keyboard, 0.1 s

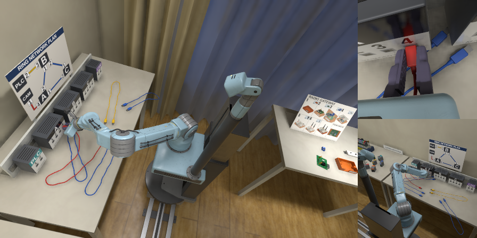R -418 1038 660, -80 59 13, 17 1 99, 15. Base. Camera 1105, 18 77 61, 97 -22 0

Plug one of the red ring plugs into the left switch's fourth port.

> z10
